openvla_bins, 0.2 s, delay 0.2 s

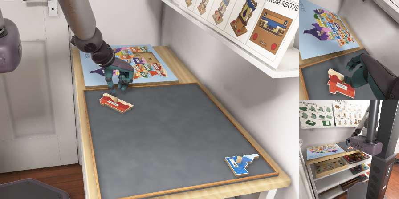R -108 -39 978, -3 85 53, 66 -38 65, 20, tips 15 30 124, 24 65 125, 6 64 126, -10 40 66, -21 39 60. Base. Camera 511, 6 -87 -49

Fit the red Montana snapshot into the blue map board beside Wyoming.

127 132 125 128 128 128 54 128 128 128 128 128 128 128 128 128 128 128 128 128 128 128 128 128 128
